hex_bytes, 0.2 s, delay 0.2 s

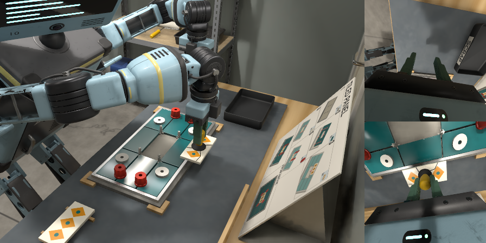R 68 556 768, -1 100 1, 42 -1 91, 24. L 66 544 1142, 1 100 0, 86 -1 -51, 47. Base. Camera 666, 2 55 83, 100 -4 0

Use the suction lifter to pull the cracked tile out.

7817FB933800800800FFF800800800800800800937800800800
